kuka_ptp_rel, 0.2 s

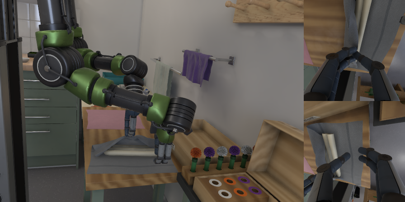R joints 24 0 82 53 -105 70, 425 -238 64, 0 30 -95, 0 -95 -30, 19, tips 0 -18 146, 12 18 147, -12 17 147. L joints -49 4 90 22 -70 134, 345 -124 94, 0 14 -99, -3 -99 -14, 0, tips 0 4 145, 12 -3 147, -12 -1 146. Torso joints 754. Camera 199 -919 455, 25 93 -28, 97 -23 10

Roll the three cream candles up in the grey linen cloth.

R: PTP_REL {A1 0.37, A2 0.45, A3 -0.72, A4 0.34, A5 -0.46, A6 -0.06}
R: GRIP(18.2)
L: PTP_REL {A1 -0.16, A2 0.30, A3 -0.49, A4 -0.03, A5 0.22, A6 0.08}
